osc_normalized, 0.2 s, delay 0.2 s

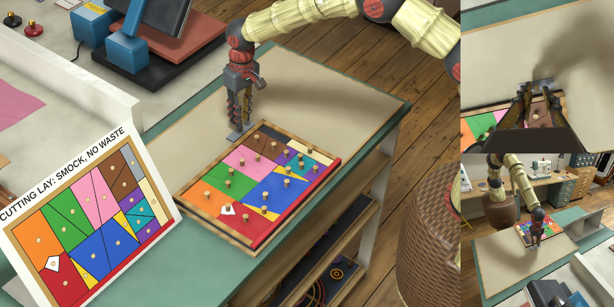R 704 138 69, 0 0 -100, -11 -99 0, 25. Base. Camera -300 1231 1354, 50 -52 -69, -73 -69 -1

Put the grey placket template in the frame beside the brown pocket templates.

[0.005, 0.003, -0.068, 0.009, 0.009, 0.014, 0.62, 0.000, 0.000, 0.000]
